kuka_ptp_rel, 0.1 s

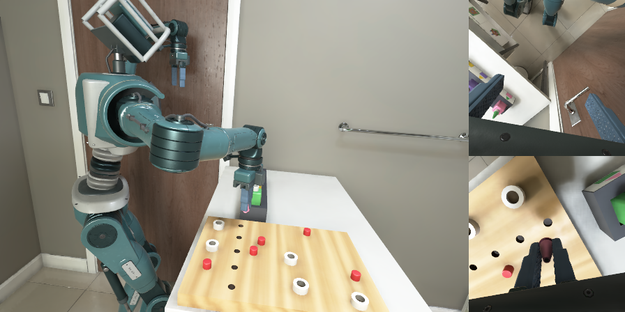R joints 94 89 -102 125 -94 84 -92, 327 -380 111, 0 0 -100, 79 61 0, 16. L joints -17 140 65 115 149 -95 65, 265 147 427, 0 0 -100, 0 100 0, 110. Torso joints 441. Base. Camera -46 -980 479, 45 84 -29, 89 -45 7

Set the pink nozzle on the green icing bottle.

R: PTP_REL {A1 4.30, A2 -4.32, A3 -2.91, A4 -1.52, A5 1.90, A6 0.31, A7 2.54}
R: GRIP(9.2)
L: PTP_REL {A1 -0.01, A2 -0.05, A3 -0.03, A4 0.11, A5 -0.04, A6 0.08, A7 0.01}
